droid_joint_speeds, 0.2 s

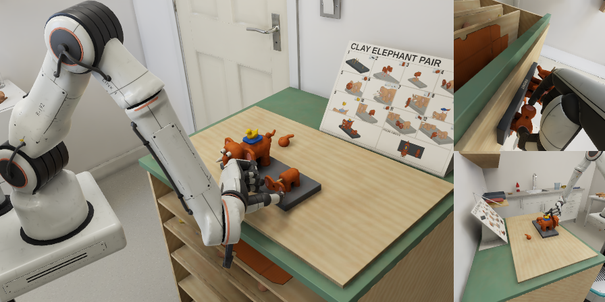R joints 52 35 122 51 92 98, 547 -183 66, 93 9 -35, -10 99 -2, 35, tips 22 28 169, 22 106 172, 9 64 89, -15 61 80, -31 59 72. Torso joints 486. Base. Camera 64 -934 730, 38 76 -52, 86 -50 -11

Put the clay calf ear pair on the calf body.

[0.00, -0.01, 0.01, 0.02, -0.01, 0.01, 0.85, 0.000, 0.000, 0.000, 0.000, 0.000, 0.000, 0.000, 0.000, 0.000, 0.000, 0.000, 0.000, 0.000, 0.000, 0.000, 0.000, 0.000, 0.000, 0.00]
